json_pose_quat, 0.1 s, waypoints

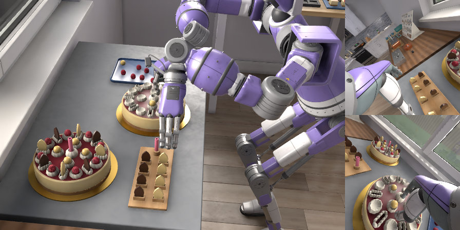R 530 104 905, 0 0 -100, 99 15 0, 24, tips 15 19 124, 15 73 126, 7 44 72, -10 40 65. L 561 442 983, -1 0 -100, -18 -98 0, 96, tips 15 12 123, 21 -106 124, 4 -106 125, -13 -107 122. Base. Camera 678 1414 1756, -11 -80 -59, -99 10 4
{"right": {"position": [0.530, 0.104, 0.905], "rotation": [0.001, -0.654, -0.757, 0.000], "gripper": 0.024, "thumb": [0.015, 0.019, 0.124], "index": [0.015, 0.073, 0.126], "middle": [0.007, 0.044, 0.072], "ring": [-0.010, 0.040, 0.065]}, "left": {"position": [0.561, 0.442, 0.983], "rotation": [0.001, 0.996, -0.093, -0.003], "gripper": 0.096, "thumb": [0.015, 0.012, 0.123], "index": [0.021, -0.106, 0.124], "middle": [0.004, -0.106, 0.125], "ring": [-0.013, -0.107, 0.122]}, "base": [0.000, 0.000, 0.000]}

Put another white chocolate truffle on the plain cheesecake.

{"right": {"position": [0.529, 0.081, 0.910], "rotation": [0.001, -0.643, -0.765, 0.001], "gripper": 0.025, "index": [0.015, 0.075, 0.126], "ring": [-0.010, 0.040, 0.066]}, "left": {"rotation": [-0.002, 0.996, -0.095, -0.001]}}
